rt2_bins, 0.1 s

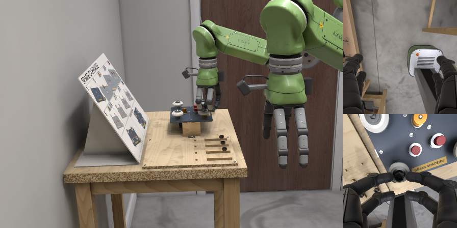R 487 -240 902, 0 0 -100, -37 -93 0, 18, tips 18 -17 131, 18 17 131, -18 16 130, -18 -16 130. L 386 364 1009, 0 0 -100, 0 -100 0, 126, tips 18 74 147, 18 -74 147, -18 -74 147, -18 74 147. Base. Camera 584 1164 1336, 2 -95 -30, -100 -1 -5

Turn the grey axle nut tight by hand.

0 128 128 128 128 127 127 227 128 131 129 128 125 128 128 126 128 128 131 128 128 128 128 128 128 128 0 128 128 128 128 128 128 128 128 128 128 128 128 128 128 128
